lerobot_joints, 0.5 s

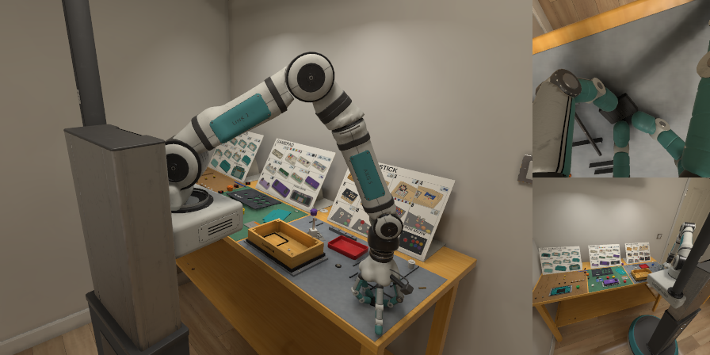R joints 48 50 104 5 25 -154, 413 -374 857, 4 1 -100, -20 98 0, 23, tips 0 -20 133, 113 -37 129, 11 16 134, -11 16 134, -113 -37 129. Torso joints 793. Base. Camera -334 -662 1465, 69 66 -31, 69 -72 1
{"j1.pos": 47.7, "j2.pos": 50.3, "j3.pos": 103.8, "j4.pos": 5.3, "j5.pos": 24.7, "j6.pos": -154.1, "grip.pos": 15, "thumb_x.pos": 0.0, "thumb_y.pos": -20.0, "thumb_z.pos": 133.0, "index_x.pos": 112.6, "index_y.pos": -36.8, "index_z.pos": 129.3, "middle_x.pos": 11.2, "middle_y.pos": 16.1, "middle_z.pos": 133.5, "ring_x.pos": -11.3, "ring_y.pos": 16.0, "ring_z.pos": 133.6, "little_x.pos": -112.8, "little_y.pos": -36.7, "little_z.pos": 129.1, "t1.pos": 792.7, "forward.pos": 0.0, "left.pos": 0.0, "turn_left.pos": 0.0}

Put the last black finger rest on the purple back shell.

{"j1.pos": 47.8, "j2.pos": 49.4, "j3.pos": 104.1, "j4.pos": 5.2, "j5.pos": 25.4, "j6.pos": -154.0, "grip.pos": 5, "thumb_x.pos": 0.0, "thumb_y.pos": -17.4, "thumb_z.pos": 131.6, "index_x.pos": 108.0, "index_y.pos": -35.1, "index_z.pos": 134.0, "middle_x.pos": 10.3, "middle_y.pos": 13.8, "middle_z.pos": 131.5, "ring_x.pos": -10.5, "ring_y.pos": 13.7, "ring_z.pos": 131.5, "little_x.pos": -102.9, "little_y.pos": -33.2, "little_z.pos": 137.1, "t1.pos": 792.7, "forward.pos": -0.1, "left.pos": 0.0, "turn_left.pos": 0.0}
